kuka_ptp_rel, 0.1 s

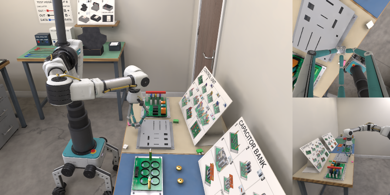R joints 111 65 -110 107 -86 83 37, 479 -291 58, 0 0 -100, -100 -6 0, 22, tips 0 -22 199, 17 12 199, -8 6 196. Torso joints 286. Base. Camera 651 -1263 799, -10 86 -51, 99 10 -2

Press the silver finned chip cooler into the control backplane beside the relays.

PTP_REL {A1 -0.60, A2 -3.21, A3 0.70, A4 -0.99, A5 0.55, A6 -0.19, A7 -2.96}
GRIP(7.2)
SET_thumb({thumb_x 0.0, thumb_y 1.0, thumb_z -0.6})
SET_index({index_x -0.4, index_y -1.1, index_z -0.5})
